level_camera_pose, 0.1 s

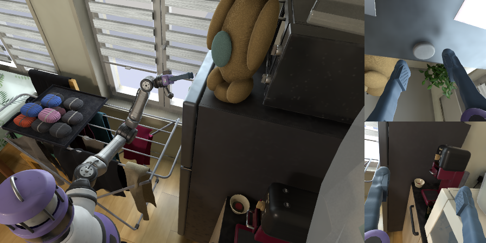R -29 666 -13, 54 8 84, 84 2 -54, 100. L 48 601 883, 94 -32 -10, 26 53 81, 52. Camera 2152, 2 72 69, 100 -3 0
R493666247554508584584502446100 L512650471594468490526553581052

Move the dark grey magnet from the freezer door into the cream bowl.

R493667247 L514650470594468490526553581052
